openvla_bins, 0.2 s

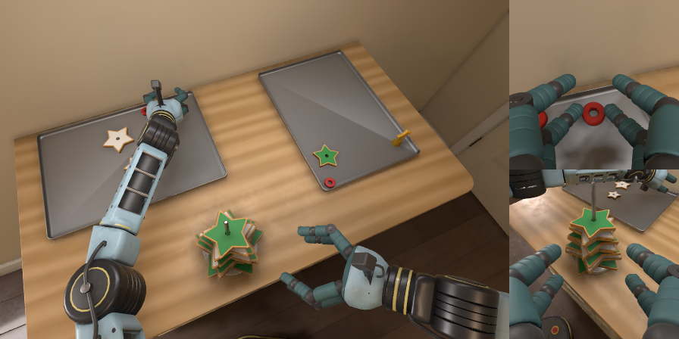R 77 149 475, -82 -11 56, 40 -81 43, 64, tips 19 -40 131, 19 40 131, -19 43 131, -19 -43 131. L -235 -197 782, -13 -60 79, 99 -10 9, 35, tips 19 26 131, 19 -26 131, -19 -20 133, -19 19 133. Base. Camera 668, 4 -45 -89

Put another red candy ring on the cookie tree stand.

128 128 128 128 128 128 146 128 128 128 128 128 128 128 128 128 128 128 128 134 132 105 128 134 141 82 128 128 128 128 128 128 128 128 128 128 128 128 128 128 128
